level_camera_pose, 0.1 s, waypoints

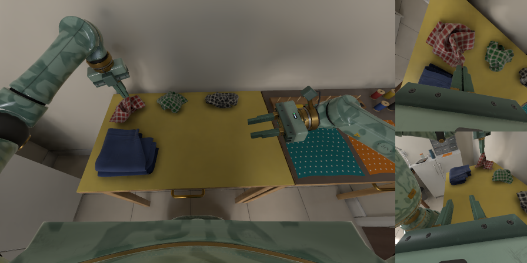R 167 370 243, -94 35 0, 0 0 100, 38. L -280 401 421, 8 100 4, 93 -9 36, 2. Base. Head 0 58. Camera 1305, 0 85 53, 100 0 0
R542592311406535500500500600038 L430600355508600504593491536002 B500500500 E500500

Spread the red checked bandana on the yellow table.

L429585352527596508591472529000 E499500
